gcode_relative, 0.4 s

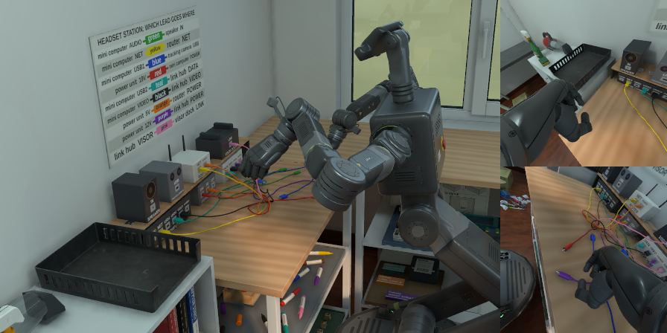R 331 -208 41, -12 12 -99, 69 72 0, 7, tips 18 31 107, 18 63 108, 6 43 74, -10 40 66, -21 39 59. L 400 335 268, 35 -22 -91, -53 -85 0, 7, tips 17 -31 107, 18 -62 108, 6 -43 74, -10 -40 66, -22 -39 60. Base. Camera -173 1712 907, 36 -85 -38, -93 -37 -6

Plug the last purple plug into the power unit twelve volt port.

T1 G91 G1 X-5.2 Y5.0 Z-27.6 A0.4 B0.2 C2.6 S6.9
